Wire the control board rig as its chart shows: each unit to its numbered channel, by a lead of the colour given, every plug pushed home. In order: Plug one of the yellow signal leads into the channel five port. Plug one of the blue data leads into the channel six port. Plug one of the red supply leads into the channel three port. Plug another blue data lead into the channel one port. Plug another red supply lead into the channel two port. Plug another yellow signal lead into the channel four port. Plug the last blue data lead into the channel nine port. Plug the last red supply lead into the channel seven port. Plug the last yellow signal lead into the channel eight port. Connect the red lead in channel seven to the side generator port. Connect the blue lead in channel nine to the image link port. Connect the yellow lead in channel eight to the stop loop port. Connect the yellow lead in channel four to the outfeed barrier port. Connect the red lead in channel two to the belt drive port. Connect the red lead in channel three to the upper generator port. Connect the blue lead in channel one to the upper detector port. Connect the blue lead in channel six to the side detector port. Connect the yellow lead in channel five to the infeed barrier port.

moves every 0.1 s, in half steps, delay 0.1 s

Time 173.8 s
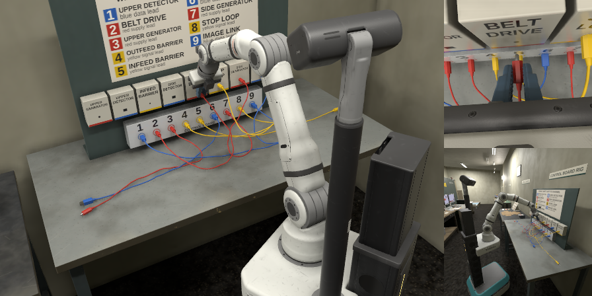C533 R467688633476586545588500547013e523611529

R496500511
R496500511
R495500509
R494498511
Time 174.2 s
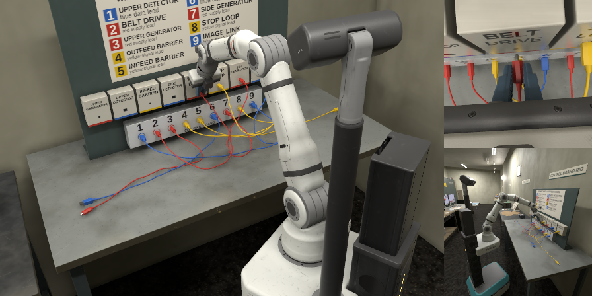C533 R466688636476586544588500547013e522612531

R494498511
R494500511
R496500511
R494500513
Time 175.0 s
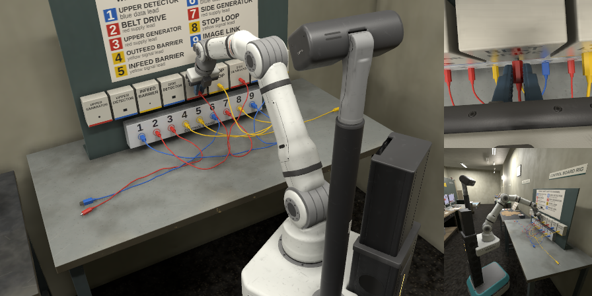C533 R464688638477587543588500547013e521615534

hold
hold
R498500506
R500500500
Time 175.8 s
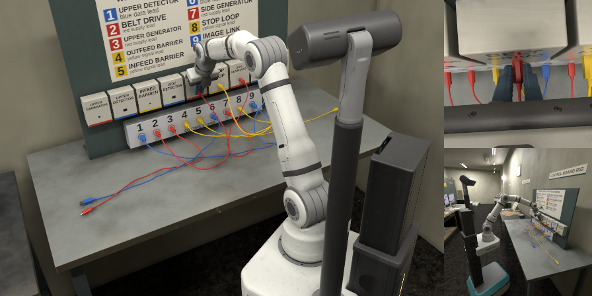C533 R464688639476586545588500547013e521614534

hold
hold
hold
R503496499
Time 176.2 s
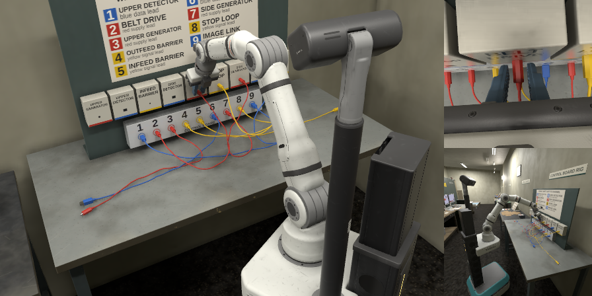C533 R464688639476586545588500547024e521614534

R506482489
R511468479
R520456460
R527456444500498500500
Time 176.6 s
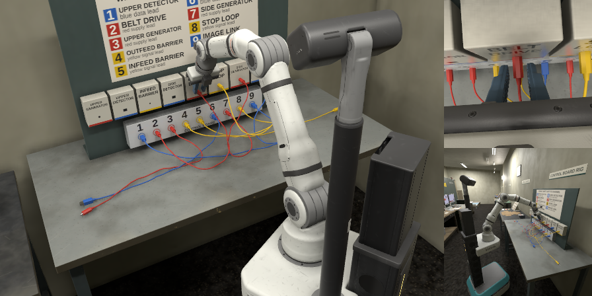C533 R465685637476586545588500547024e522613531

R528464423500490500500
R518474407500480500497
R491488402500470500500
R460500404498464499500
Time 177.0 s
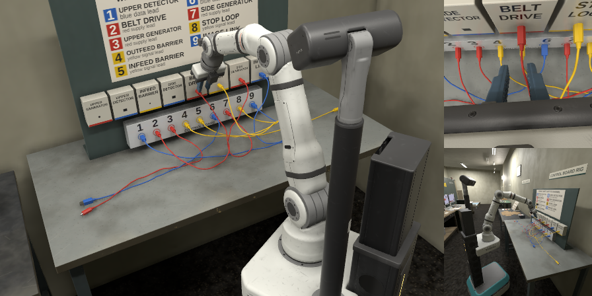C533 R470678622473586543585500553023e529605518

R436510413498462499500
R424514420498460499500
R420516423498460499500
R418516424500462500500
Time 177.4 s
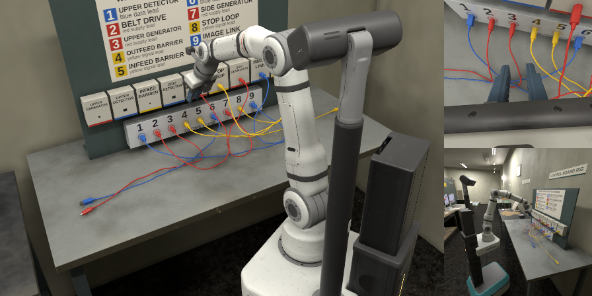C533 R459679604463586535568500573021e531602509

R417516426500462500500
R419516427500462500500
R419516427497460501500
R420516425497460501500
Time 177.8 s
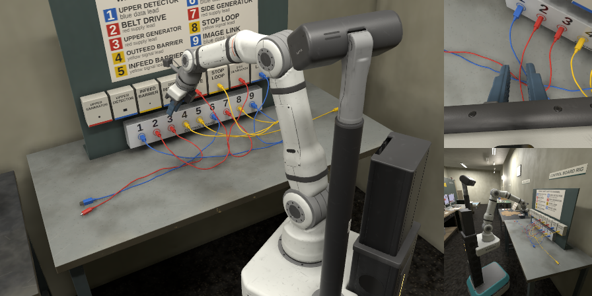C533 R443682588456586524546499589021e527603508

R420516425499462502500
R422518425500462500500
R422524425500462500500
R424530426500462500500
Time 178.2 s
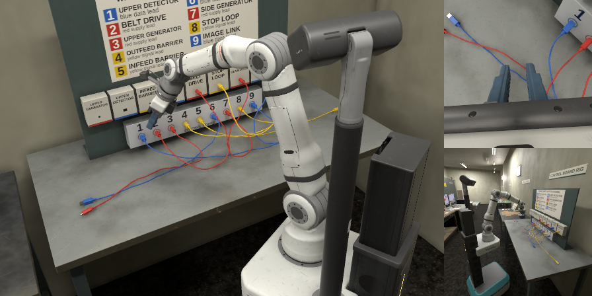C533 R426686572451586510520500598021e521604508

R427538429499462502500
R430546432497460501500
R435556436498460499500
R436562439500462500500
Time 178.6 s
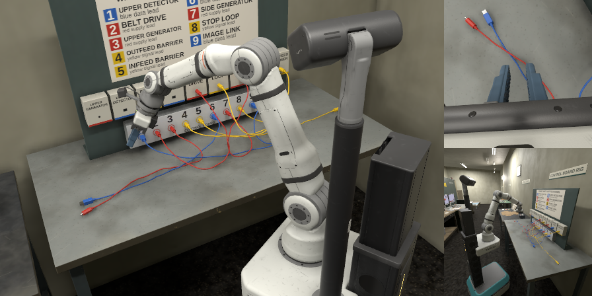C533 R411693557450587496492500600021e511608511

R438564439499462502500
R438562439499462502500
R438560439500462500500
R440556440500464500500
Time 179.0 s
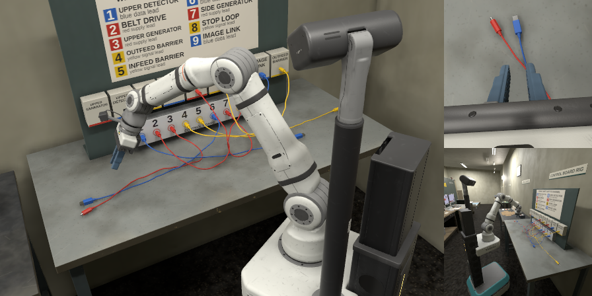C533 R398707545453587483465500594021e498615514

R446550448499468502500
R456542456499474502500
R465532465499482502500
R473522474500488500500
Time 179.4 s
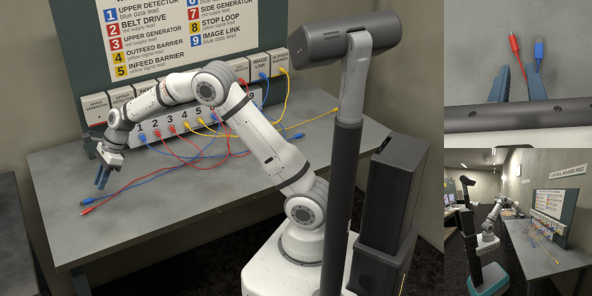C533 R387717533458587472444500583021e486624515

R485512487
R495504496
hold
hold
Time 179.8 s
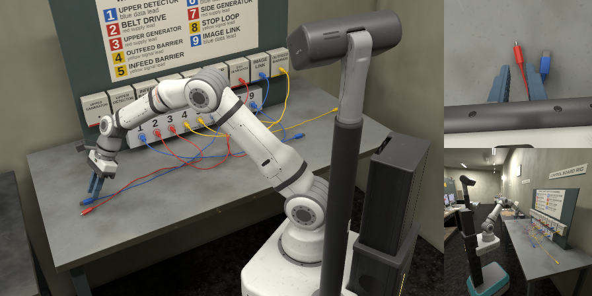C533 R383721530460587470440500580021e482627515

R493512496500496500500
R486526491500490500500
R481540487500484500500
R479544487500484500500
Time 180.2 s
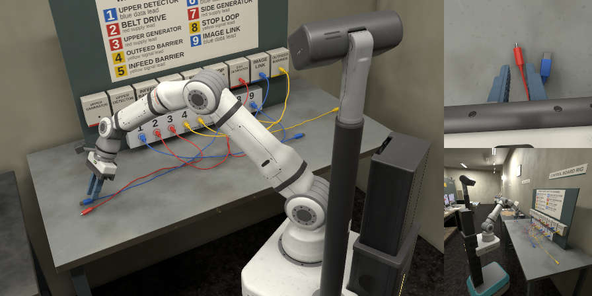C533 R382723529461587469438500578021e480629515

R482540485499488502500
R484536486499492502500
R487528489500496500500
R490520492
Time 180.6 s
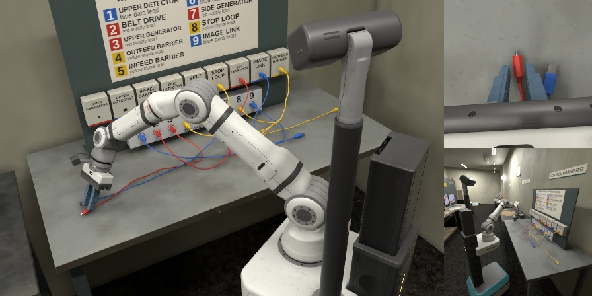C533 R378731526464586465431500572021e474636516

hold
R501502498
hold
R500500500500500500479
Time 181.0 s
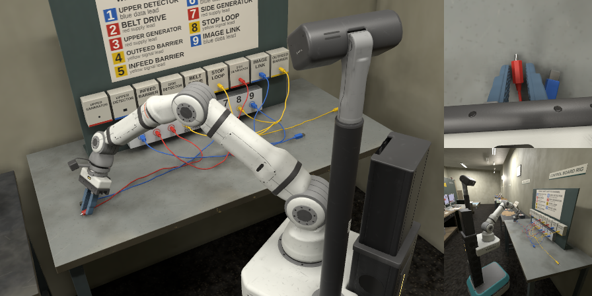C533 R376734525464587465430500572021e473637516

hold
hold
hold
hold
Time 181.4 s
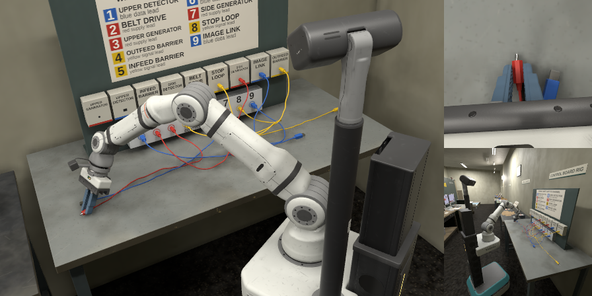C533 R376734525464587465430500572014e473637516

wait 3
R501480503
R503460505500502500500
R503446509500512500500
R503448511500524500500
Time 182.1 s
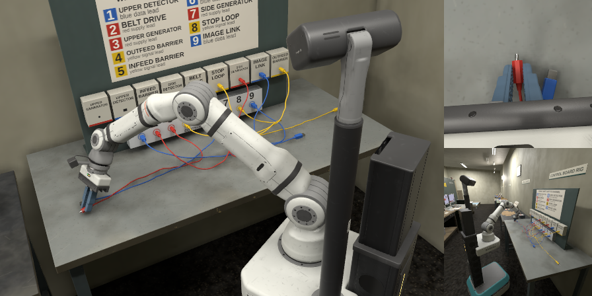C533 R377730526464587465431500572013e474636516

R501448515500532500500
R501444515500536500500
R501440517500538500500
R503440518500538500500
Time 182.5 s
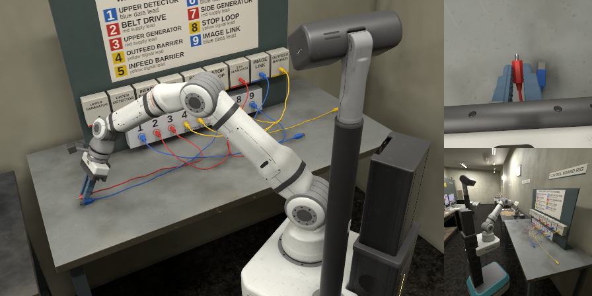C533 R377719529457586473447500585013e480629513

R504442520500538500500
R505442523500540500500
R506444525500540500500
R508446528500538500500
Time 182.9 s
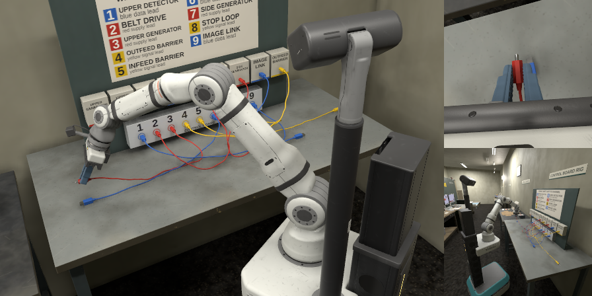C533 R377707533452586486473500596013e486622510

R508446532500538500500
R509448535501538498500
R511450537501540498500
R512452540500540500500
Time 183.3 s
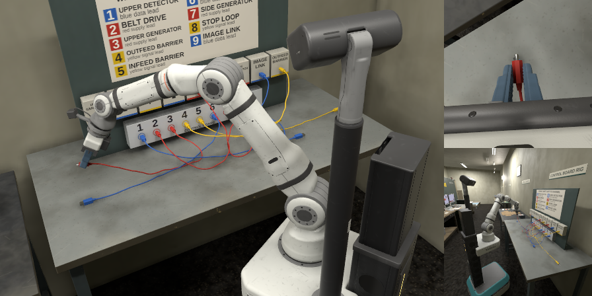C533 R379696540450586500500500600013e491618508

R513454542502540501500
R516458546502538501500
R517462550500538500500
R518466553500540500500
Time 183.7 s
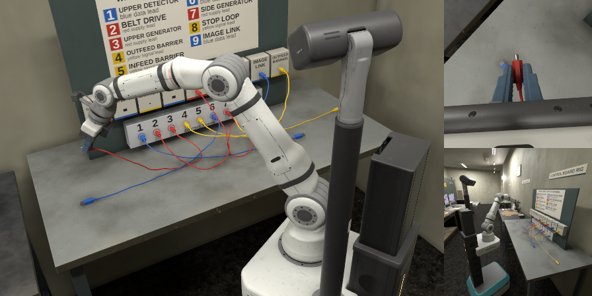C533 R382687548451586514528500596013e495615507

R519474557500540500500
R519480557500538500500
R520488561501538498500
R518494561501540498500
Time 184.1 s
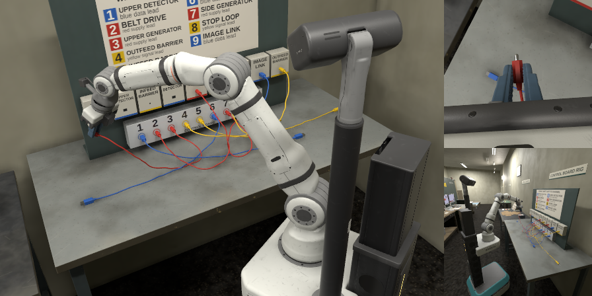C533 R386681560457586526553501585013e495615508

R511502561500540500500
R507508561502538501500
R501516561502538501500
R494520557500538500500
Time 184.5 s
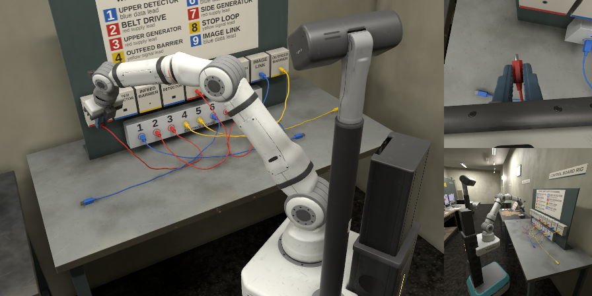C533 R388681572466586537575500567013e492619512

R489522551500532500500
R487522546500524500500
R487520540
R485520531
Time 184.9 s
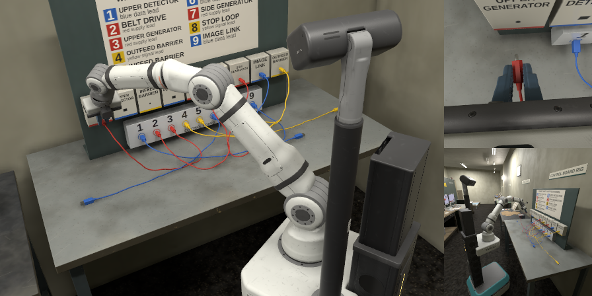C533 R386685583476586544588500548013e484627517

R490512518502500501500
hold
hold
hold
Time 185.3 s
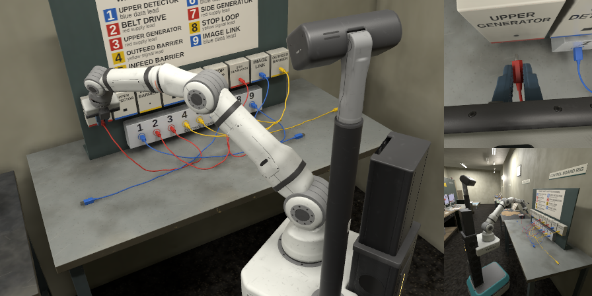C533 R384688588476586545589500546013e481631520

hold
R499500502
R499498508
R496500511
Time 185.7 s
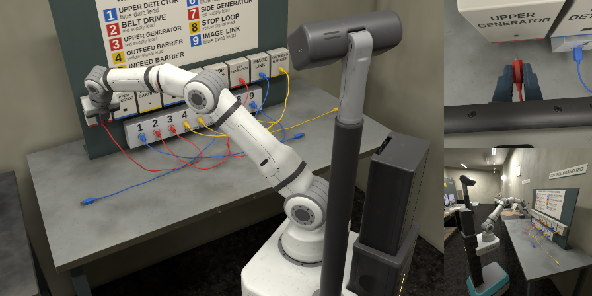C533 R384688588476586545589500546013e481631520

R496500511
R496500511
R496498511
R496498511
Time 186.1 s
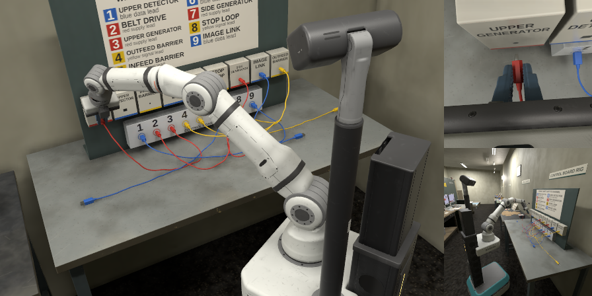C533 R383688590476586545589500546013e480632521

R495498509
R495500509
R494500511
R494498511
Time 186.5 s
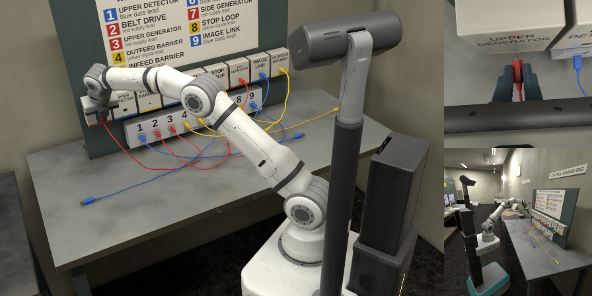C533 R382688593476586545589500546013e478635523

R497498509
R497500509
R496498513
R493498515
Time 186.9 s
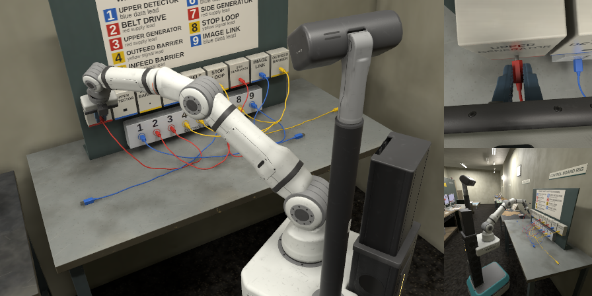C533 R381688594476586544589500547013e477637524

R492498516
R492498516
R492498518
hold
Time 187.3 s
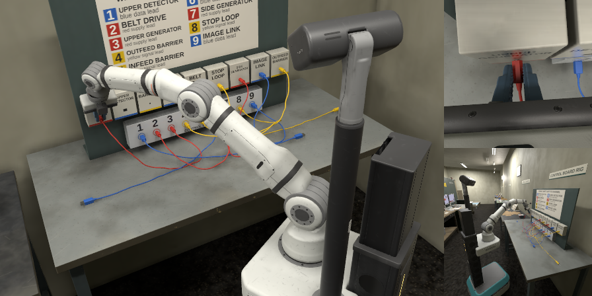C533 R380688596477587544589500546013e475640525

hold
R498498506
R502498501
R503498499
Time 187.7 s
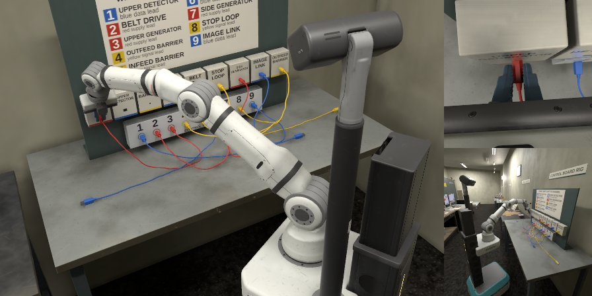C533 R380688596477587544589500546013e475640526

hold
hold
R503498499500500500511
hold
hold
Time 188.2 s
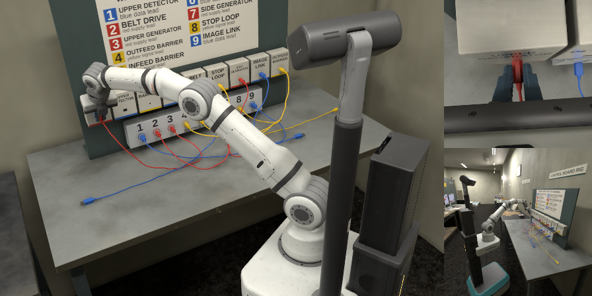C533 R380688596476586545588500547013e476638525

hold
hold
hold
R501496498
R506482489
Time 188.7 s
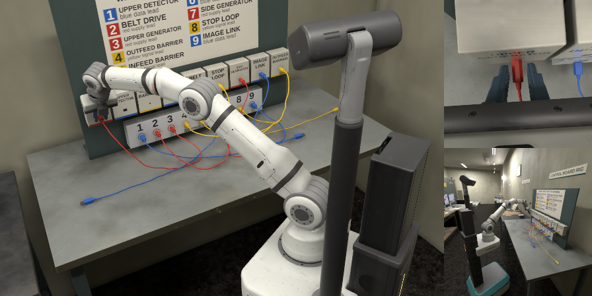C533 R381688595476586545588500547024e476638525

R511468479
R522456459
R532456443
R548462432500508500500
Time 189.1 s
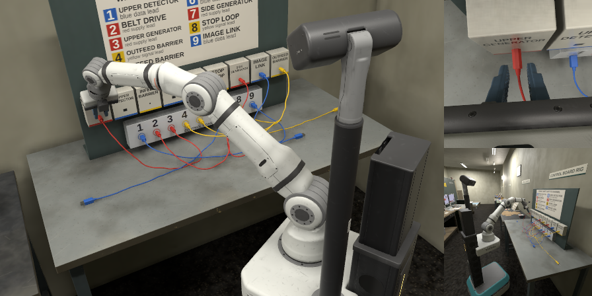C533 R384681590476586545588500547024e479633522

R566472434498516499500
R587486455499522497500
R604498486499526497500
R612506512500528500500
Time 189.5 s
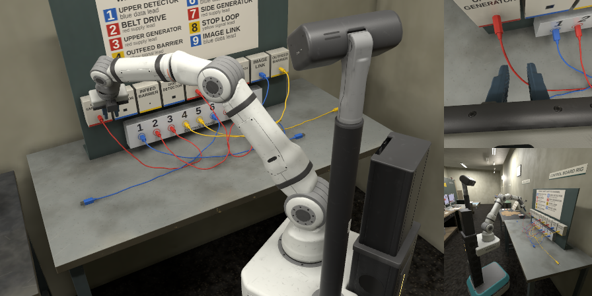C533 R399677579482586547593500536024e491619512

R612510525500528500500
R610512530498528499500
R609512532499528497500
R609512532499528497500
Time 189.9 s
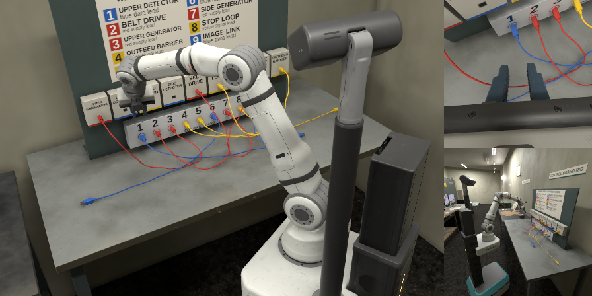C533 R422679584491586550599501517024e504611510

R607512532501528498500
R607512532500528500500
R607512532500528500500
R609512532498528499500
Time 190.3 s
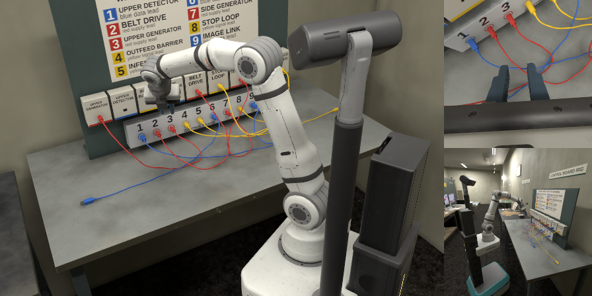C533 R444682591501586551600501497024e514606509

R609512532499528497500
R608512532501528498500
R608512530501530498500
R608512530500528500500
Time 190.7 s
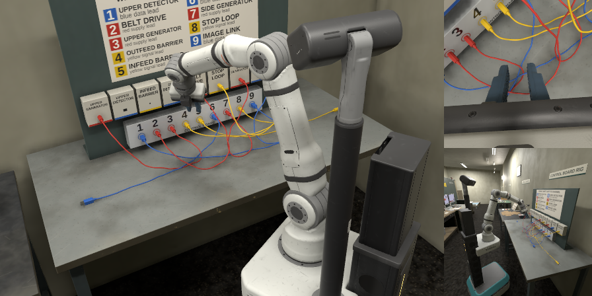C533 R466684598511586549597500478024e522604508

R607514532500528500500
R606516531500528500500
R604522530501528498500
R604530530501528498500
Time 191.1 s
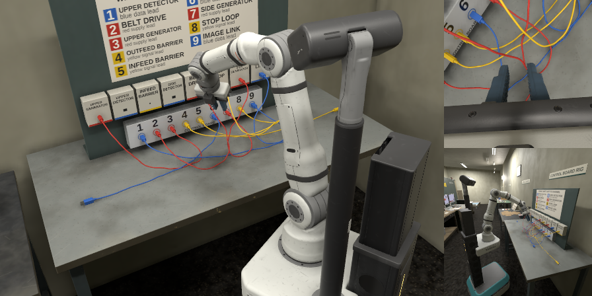C533 R488688604520587546591501458024e528603509

R602536528501528498500
R599544527500528500500
R595550525500528500500
R594554527500528500500
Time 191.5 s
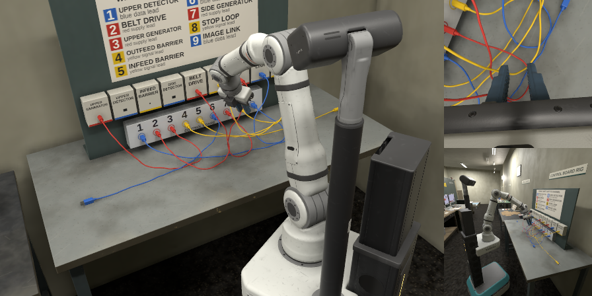C533 R509696610529587541581500441024e531603513

R592554527499528497500
R592554527499528497500
R592554529500528500500
R592552529502526501500
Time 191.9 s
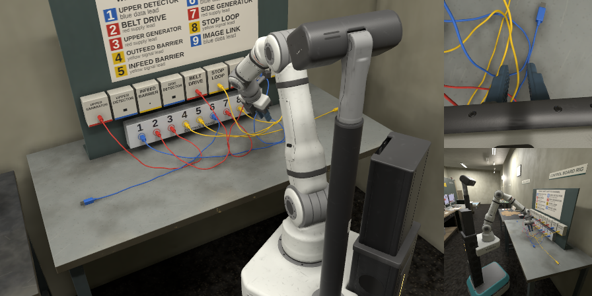C533 R528707616537587533567500426024e533606522

R590548528500526500500
R578542524501524498500
R569536521501520498500
R552528515500512500500
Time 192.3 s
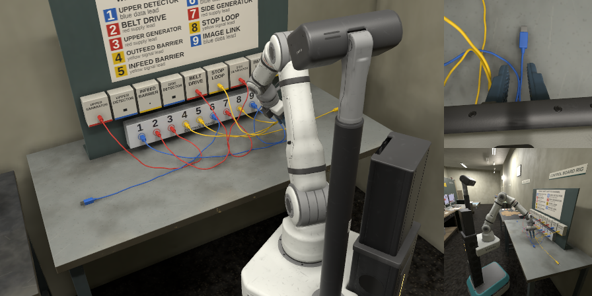C533 R546717622542587526553500415024e536610532

R539520511500508500500
R521510507
hold
hold
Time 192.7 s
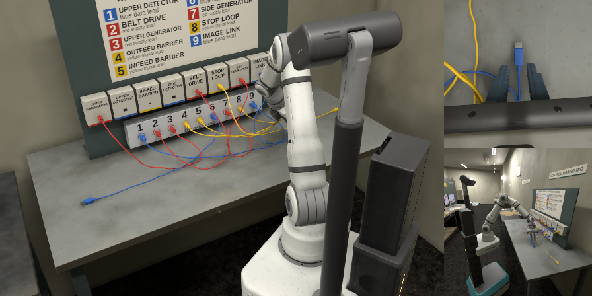C533 R553721624543587524549500413024e539613537

hold
R506512502500502500500
R511528506500504500500
R518540508500506500500
R520542511500506500500
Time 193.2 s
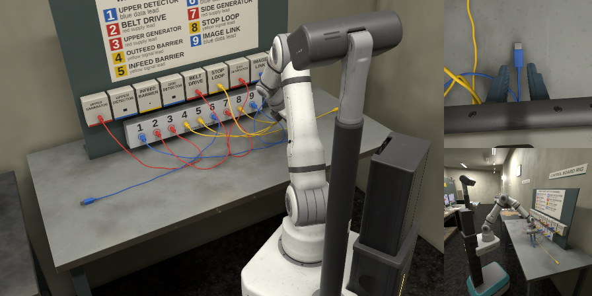C533 R554723624544587523548500412024e539614539

R518538508500506500500
R516534508
R513526506
R511518504
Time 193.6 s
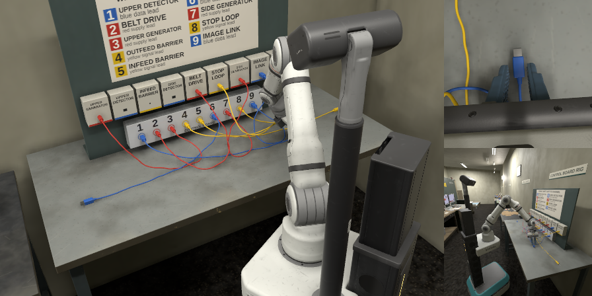C533 R557731626545587522544500410024e540618545

R506510502
hold
hold
R500500500500500500476
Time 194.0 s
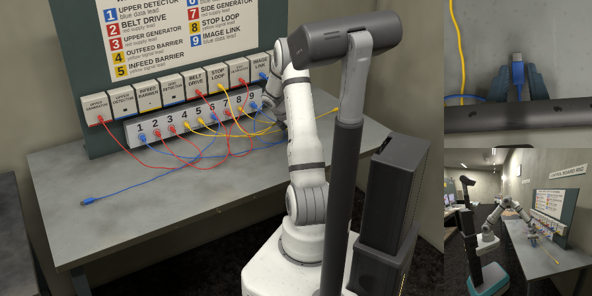C533 R559734627545587522544500410024e540619547

hold
hold
hold
hold
